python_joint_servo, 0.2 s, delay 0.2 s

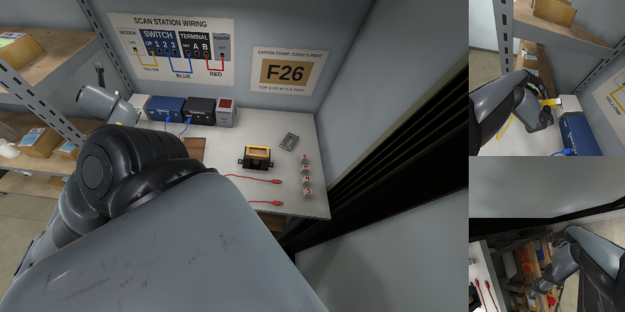R joints -60 32 -11 138 54 -45 83, 226 -169 20, 23 94 -26, 33 -32 -89, 96, tips 17 -13 122, 29 106 123, 6 107 125, -18 107 121. L joints -52 10 57 127 10 -65 125, 32 736 236, 54 57 -62, 80 -57 17, 3, tips 17 -31 108, 25 -56 110, 6 -45 63, -14 -43 56. Torso joints 772. Base. Head 56 56. Camera 89 59 655, 31 47 -83, 83 -56 0
right.servo_j([-1.042, 0.561, -0.189, 2.407, 0.942, -0.790, 1.441])
right.gripper.move(0.096)
right.move_thumb(0.017, -0.013, 0.122)
right.move_index(0.029, 0.106, 0.123)
right.move_middle(0.006, 0.107, 0.125)
right.move_ring(-0.018, 0.107, 0.121)
left.servo_j([-0.905, 0.174, 1.002, 2.208, 0.176, -1.135, 2.173])
left.gripper.move(0.003)
left.move_thumb(0.017, -0.031, 0.108)
left.move_index(0.025, -0.056, 0.110)
left.move_middle(0.006, -0.045, 0.063)
left.move_ring(-0.014, -0.043, 0.056)
torso.move(0.772)
base.move(0.000, 0.000, 0.000)
head.move(0.979, 0.972)

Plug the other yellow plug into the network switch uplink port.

right.servo_j([-1.041, 0.561, -0.190, 2.405, 0.942, -0.790, 1.441])
left.servo_j([-0.796, 0.185, 0.896, 1.984, -0.001, -1.120, 2.226])
left.gripper.move(0.000)
left.move_thumb(0.019, -0.042, 0.103)
left.move_index(0.024, -0.046, 0.103)
left.move_ring(-0.013, -0.042, 0.056)
head.move(0.978, 0.971)
